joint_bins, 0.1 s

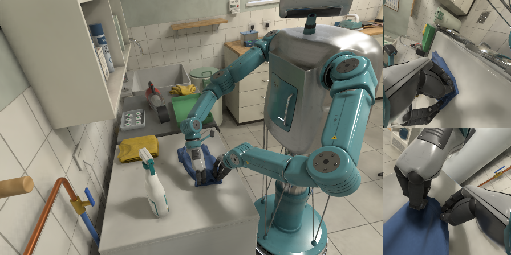R joints 70 -6 -90 42 99 -45 -48, 498 116 869, 0 0 -100, 9 100 0, 4, tips 15 37 124, 22 56 125, 4 56 125. L joints 60 49 -90 108 58 -30 -32, 427 118 866, 37 0 -93, -1 100 -1, 0, tips 15 -40 124, 20 -52 124, 4 -54 124. Torso joints 374. Base. Camera 578 795 1555, -8 -84 -53, -98 16 -10

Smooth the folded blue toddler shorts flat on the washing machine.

128 127 129 126 129 127 126 11 128 128 128 128 128 128 128 127 127 128 128 128 128 128 128 128 3 128 128 128 128 128 128 128 128 128 128 128 128 128
